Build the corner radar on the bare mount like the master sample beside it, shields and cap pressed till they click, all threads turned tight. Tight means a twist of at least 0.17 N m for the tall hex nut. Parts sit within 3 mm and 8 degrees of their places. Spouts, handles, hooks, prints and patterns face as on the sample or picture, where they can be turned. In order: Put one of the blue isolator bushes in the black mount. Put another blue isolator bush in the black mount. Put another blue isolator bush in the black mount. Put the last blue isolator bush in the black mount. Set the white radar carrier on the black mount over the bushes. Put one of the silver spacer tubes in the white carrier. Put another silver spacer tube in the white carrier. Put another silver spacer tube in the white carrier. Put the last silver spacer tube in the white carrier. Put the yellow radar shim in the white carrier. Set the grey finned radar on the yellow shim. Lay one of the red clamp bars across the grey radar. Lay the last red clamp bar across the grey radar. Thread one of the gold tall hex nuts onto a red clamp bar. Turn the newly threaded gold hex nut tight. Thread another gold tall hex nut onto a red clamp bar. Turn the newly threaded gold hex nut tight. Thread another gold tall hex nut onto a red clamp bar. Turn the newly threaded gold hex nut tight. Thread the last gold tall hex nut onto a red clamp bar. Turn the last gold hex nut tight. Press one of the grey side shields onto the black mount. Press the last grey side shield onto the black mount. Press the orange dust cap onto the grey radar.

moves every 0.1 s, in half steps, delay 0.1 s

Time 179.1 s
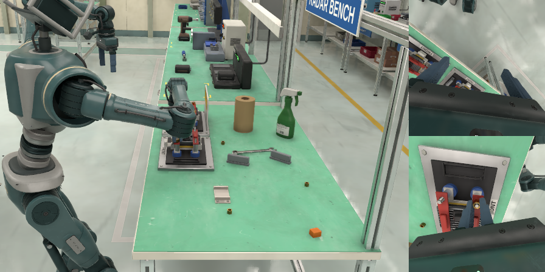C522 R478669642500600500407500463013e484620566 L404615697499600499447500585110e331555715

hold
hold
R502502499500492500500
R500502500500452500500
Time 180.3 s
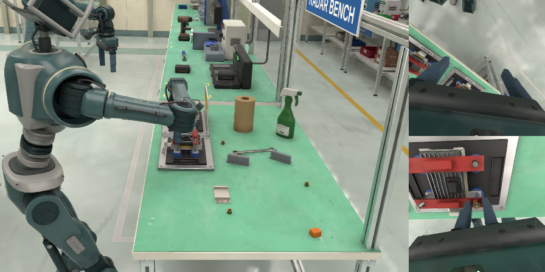C522 R478669642500600500544500410023e485615566 L404615697499600499447500585110e331555715

R500500500500380500500
R500500500500380500500
R500500500499380498500
R500500500499380498500
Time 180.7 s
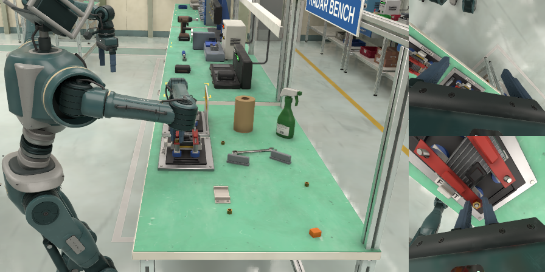C522 R478669642500600500597500477023e485613566 L404615697499600500447500585110e331555715

R500500500500382500500
R500500500500382500500
R502500499500382500500
R500500500500380500500e502484504
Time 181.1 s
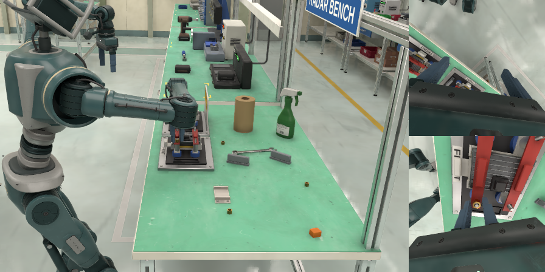C522 R478669642500600501581499559023e485612566 L404615697499600500447500585110e331555715

R500500500500380500500
R500500500499380498500
R501500502499382498500
R501500502498380501500
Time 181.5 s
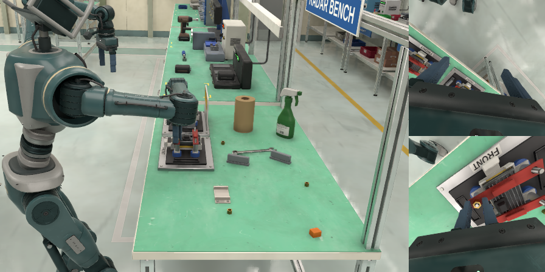C522 R478669642501600501507499600023e486609566 L404615697499600500447500585110e331554715

R500500500498380501500
R498500501500380500500
R498500501499390498500
R500500500499430498500
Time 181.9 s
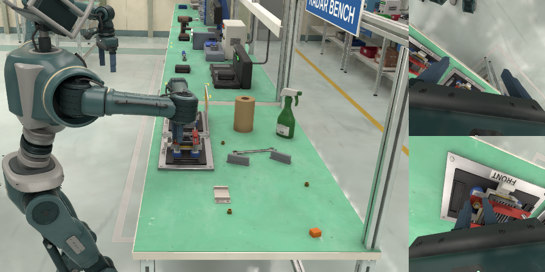C522 R478669642500600500429500570023e486608566 L404615697499600500447500585110e331554715

hold
R500500500500496500500
hold
R500500500500500500477
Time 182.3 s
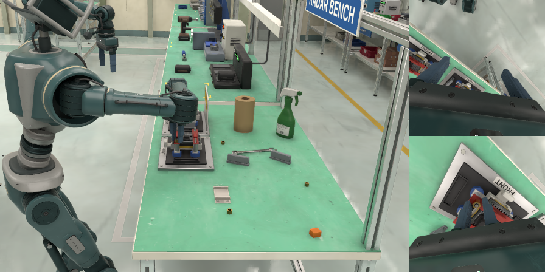C522 R478669642501600500421500562023e486608566 L404615697499600500447500585110e331554715

hold
hold
hold
R500500500500508500500
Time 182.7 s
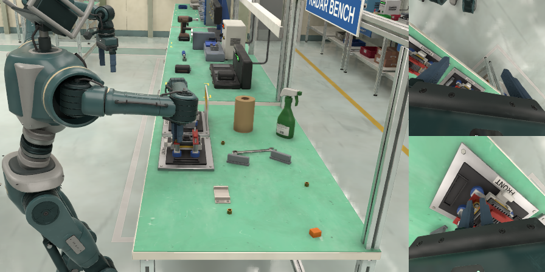C522 R478669642501600500421500561013e486608566 L404615697499600500447500585110e331554715

R500500500500548500500
R500500500501592502500
R500500500501616502500
R500500500503618501500
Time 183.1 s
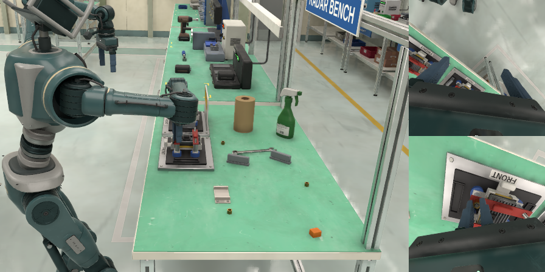C522 R478669642500600500466500594013e486609566 L403615697499600499447500585110e331554715

R500500500503618501500
R500500500503620501500
R500500500503622501500e500502500
R500500500500614500500
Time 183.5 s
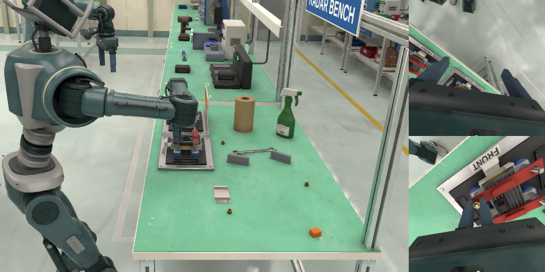C522 R478669642500600501549499587013e486610566 L404615697499600499447500585110e331555715

R500500500500574500500
hold
hold
hold
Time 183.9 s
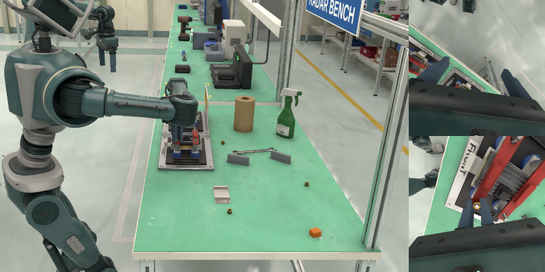C522 R478669642500600500573500568014e486611566 L404615697499600499447500585110e331555715

R502500499500504500513
hold
hold
hold
